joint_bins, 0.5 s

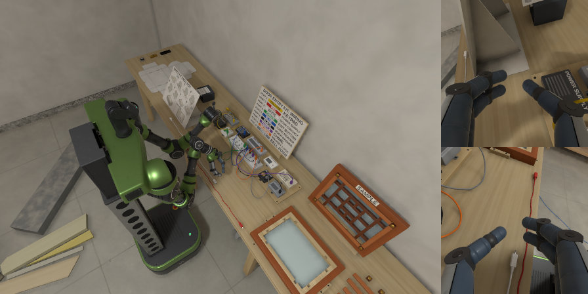R joints -40 12 127 -50 -112 148, 433 -139 119, 1 -77 -64, -92 -26 29, 22, tips 0 -20 145, 12 19 147, -12 19 147. L joints -9 27 110 -32 -99 134, 604 298 153, -1 76 -65, 92 -24 -30, 22, tips 0 20 146, 12 -19 146, -12 -19 147. Torso joints 488. Base. Camera 20 -798 1360, 33 52 -79, 85 -53 0

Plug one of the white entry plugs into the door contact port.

119 112 120 132 138 151 44 128 128 128 128 128 128 128 128 128 128 128 128 128 128 128 44 128 128 128 128 128 128 128 128 128 128 128 128 128
